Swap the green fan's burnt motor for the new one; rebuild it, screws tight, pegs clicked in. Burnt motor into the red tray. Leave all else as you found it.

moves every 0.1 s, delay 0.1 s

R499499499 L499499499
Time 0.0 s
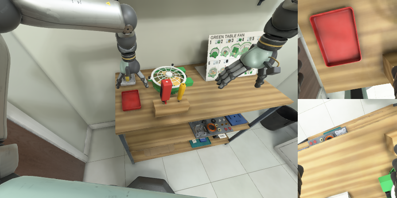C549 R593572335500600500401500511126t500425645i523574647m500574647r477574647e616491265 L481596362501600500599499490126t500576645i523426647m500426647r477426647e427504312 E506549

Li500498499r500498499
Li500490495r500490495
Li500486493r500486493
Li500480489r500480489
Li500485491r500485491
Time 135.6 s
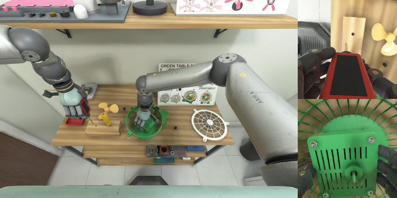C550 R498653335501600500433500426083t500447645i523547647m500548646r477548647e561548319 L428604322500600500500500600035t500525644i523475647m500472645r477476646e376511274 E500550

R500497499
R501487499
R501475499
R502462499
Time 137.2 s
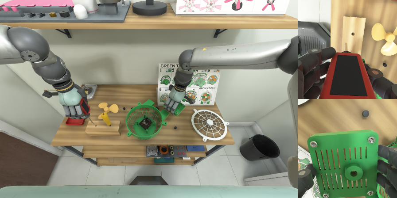C550 R546633351500600500431500428083t500447645i523547647m500548646r477548647e599531309 L428604322500600500500500600035t500525644i523475647m500472645r477476646e375511274 E500550

R527535508501501500500
R513544503
R504547500
R500540499
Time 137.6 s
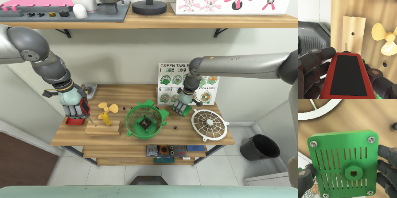C550 R556647354500600500430500429083t500447645i523547647m500548646r477548647e601539309 L428603322500600500500500600035t500525644i523475647m500472645r477476646e375511274 E500550

R500530499
R500519499
R500514498
R500506499
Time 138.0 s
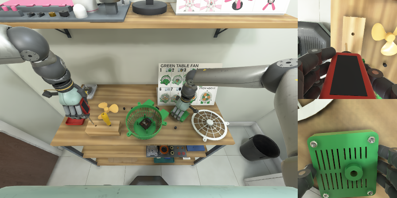C550 R556661354500600500430500428083t500447645i523547647m500548646r477548647e599547310 L428603321500600500500500600035t500525644i523475647m500472645r477476646e375511273 E500550

hold
hold
hold
Rt500513500i500493500m500493500r500494500
Rt500501500i500500501m500499500r500499500
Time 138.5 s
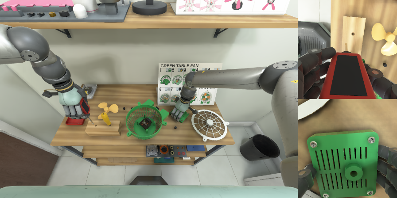C550 R556663354500600500430500428086t500445645i523549647m500548646r477548647e598549311 L428603322500600500500500600035t500525644i523475647m500472645r477476646e375511273 E500550

Rt500499500i500501500m500501500r500501500
R501500499
Rt500500501i500501500m500501500r500501500
Rt500499500i500501500m500501500r500501500
Rt500496500i500505500m500505500r500505500
Rt500493500i500508500m500508500r500508500
Rt500492500i500510500m500511500r500510500
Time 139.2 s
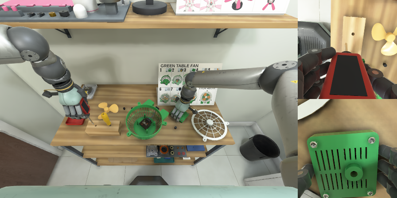C550 R556663355500600500430500428095t500441645i523553647m500553647r477553647e598549311 L428603322500600500500500600035t500525644i523475647m500472645r477476646e375511273 E500550

Rt500496500
Rm500504500
Rr500502500
Ri500501500
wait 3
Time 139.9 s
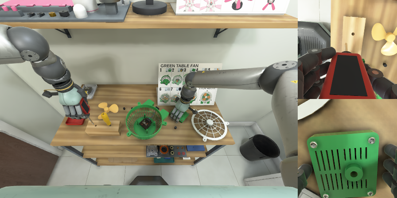C550 R556663355500600500430500428106t500437645i523561647m500561647r477561647e598549311 L428603322500600500500500600035t500525644i523475647m500472645r477476646e375511273 E500550

R500491499 L499509504
R500483499e500488501 L497519510501500500500
R501477499 L496521511
R501476499 L497517509502500501500
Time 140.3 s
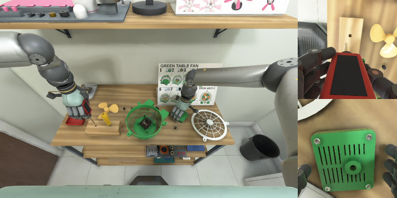C550 R556659355500600500430500428106t500437645i523561647m500561647r477561647e599547310 L427610325500600500499500600035t500525644i523475647m500472645r477476646e376513276 E500550

R501479498 L499510504
R500484498 L500502500
R501491498
hold
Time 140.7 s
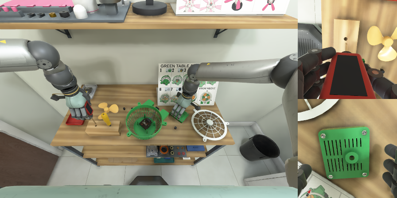C550 R556651354500600500430500428106t500437645i523561647m500561647r477561647e601541309 L426614327499600502500498600035t500525644i523475647m500472645r477476646e376515278 E500550

hold
hold
hold
L498504498
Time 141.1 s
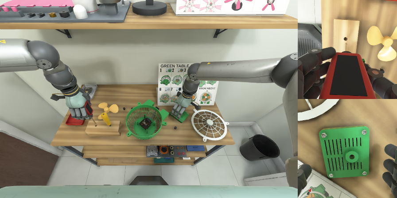C550 R556651354500600500430500428106t500437645i523561647m500561647r477561647e601541309 L426614327499600502500498600035t500525644i523475647m500472645r477476646e376515278 E500550

L496509497
L496510498
L498508499
L500508499e500510505
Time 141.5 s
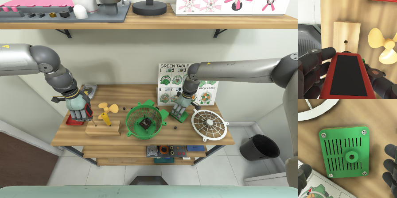C550 R556651354500600500430500428106t500437645i523561647m500561647r477561647e601541309 L425618326499600502499498600035t500525644i523475647m500472645r477476646e375517278 E500550

L501506498e499511504
L501503498
hold
hold
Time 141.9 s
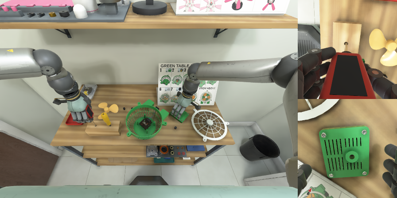C550 R556651354500600500430500428106t500437645i523561647m500561647r477561647e601541309 L425620326499600502499498600035t500525644i523475647m500472645r477476646e375520279 E500550

L501508499
L501519499
L501525499e502517510
L501524499e500520508
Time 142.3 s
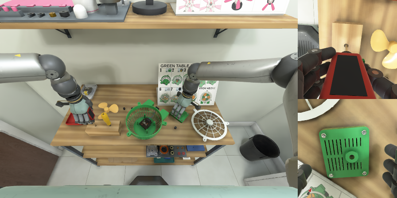C550 R556651354500600500430500428106t500437645i523561647m500561647r477561647e601541309 L425628327499600502499498600035t500525644i523475647m500472645r477476646e375524281 E500550

L501518498e500516506
L501510498
L501504498
hold
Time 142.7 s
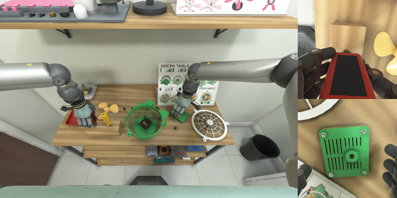C550 R556651354500600500430500428106t500437645i523561647m500561647r477561647e601541309 L425634326499600502499498600035t500525644i523475647m500472645r477476646e375529282 E500550

hold
L501499499t500465482i500521493m500514496r500520493
Lt500487496i500507498m500505499r500507498
Lt500501500i500500501m500499500r500500501
Li500499500r500499500
hold
Lt500500499m500499500r500499500
Lt500502500i500498500m500497500r500497500
Lt500507499i500493499m500493500r500492499
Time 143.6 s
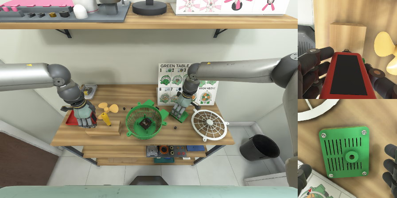C550 R556651354500600500430500428106t500437645i523561647m500561647r477561647e601541309 L425634326499600502499498600042t500528644i523472647m500469646r477473647e374529282 E500550

Lt500512500i500488499m500487500r500487499
Lt500513500i500487499m500483500r500487499
Li500492500m500484500r500492500
Li500497500m500488500
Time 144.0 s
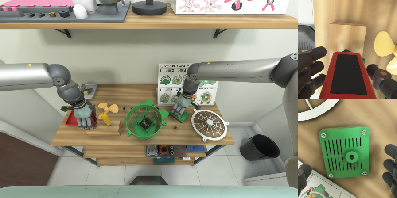C550 R556651354500600500430500428106t500437645i523561647m500561647r477561647e601541309 L425634326499600502499498600070t500540644i523459646m500453646r477460646e374529282 E500550

hold
Lm500498500
Lm500501500
Lm500503500
Lm500504500
L500498499t500503500i500497500m500501500r500497500
L500489499t500507500i500493500m500497500r500493500
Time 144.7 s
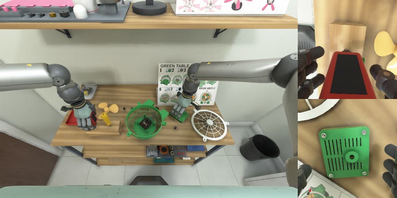C550 R556651354500600500430500428106t500437645i523561647m500561647r477561647e601541309 L425634326499600502499498600075t500543644i523459646m500450646r477459646e374529282 E500550

L501476499t500510500i500490500m500493500r500490500
L501461499m500496500
L500451499i500496500m500499500
L501447499m500502500e502477491
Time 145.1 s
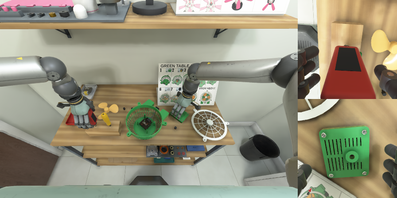C550 R556651354500600500430500428106t500437645i523561647m500561647r477561647e601541309 L425622326499600502500498600088t500551645i523450646m500445646r477450646e373523278 E500550

L505448500499501500500m500503500e508469494
L521463503499506500500m500503500e519468507
L538483506499511500500e528475522
L548500507499514501500
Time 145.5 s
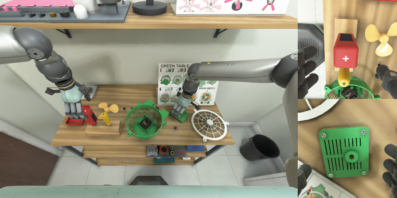C550 R556651355500600500430500428106t500437645i523561647m500561647r477561647e601541310 L430603328500600502506498600087t500552644i523449646m500448646r477449646e380511280 E500550

L553509508500515500500
L553514508500516499500
L551517507500516499500
L548521506500515500500
